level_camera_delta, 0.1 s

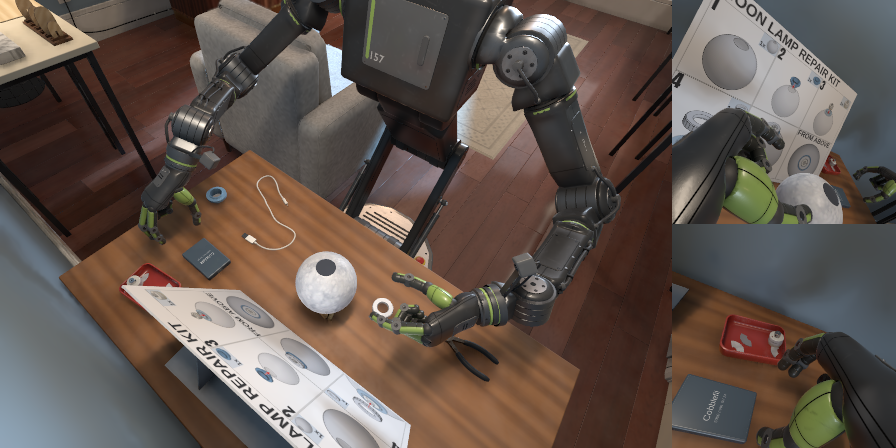R -312 626 441, 9 97 -22, -77 -7 -64, 64, tips 15 8 124, 24 87 125, 6 87 125, -10 40 66, -21 39 59. L 112 529 245, -84 21 50, 52 1 86, 44, tips 15 -6 125, 15 -87 126, 6 -44 74, -10 -40 66, -21 -39 60. Base. Camera 699, 4 80 60, 100 -5 0

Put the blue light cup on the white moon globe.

R506499525504483502501t500500500m500500500r500501500l500500500 L500500500500500500501t500500500i500500500m500500500r499500500l500500500 B500500500
